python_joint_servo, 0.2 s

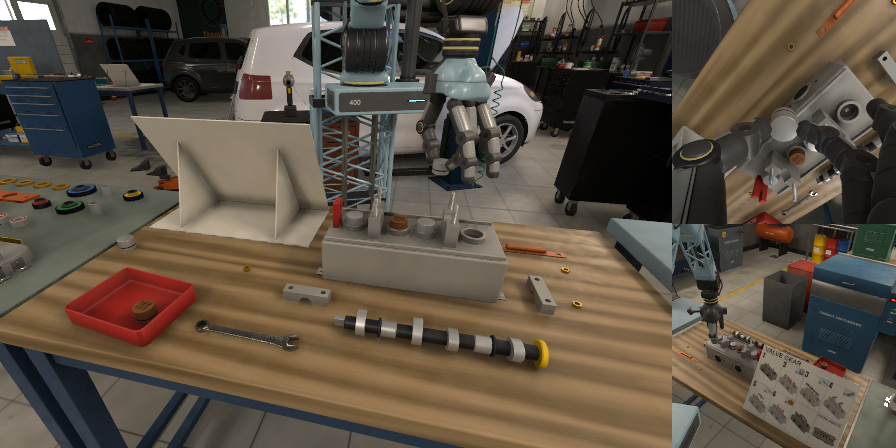R joints 10 27 14 116 -11 38 -6, 635 13 209, 0 -1 -100, 96 29 0, 26, tips 0 -26 175, 30 95 176, 0 23 177, -30 94 176. Torso joints 578. Base. Camera 1221 -312 394, -87 16 -47, 18 98 0
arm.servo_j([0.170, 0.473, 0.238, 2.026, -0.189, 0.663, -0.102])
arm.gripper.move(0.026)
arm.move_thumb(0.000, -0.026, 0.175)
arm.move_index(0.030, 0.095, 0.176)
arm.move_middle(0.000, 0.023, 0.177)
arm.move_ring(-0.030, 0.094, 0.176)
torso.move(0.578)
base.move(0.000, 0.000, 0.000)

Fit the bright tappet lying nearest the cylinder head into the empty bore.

arm.servo_j([0.122, 0.501, 0.192, 1.941, -0.152, 0.715, 0.051])
arm.gripper.move(0.011)
arm.move_thumb(0.000, -0.008, 0.168)
arm.move_middle(0.000, -0.005, 0.166)
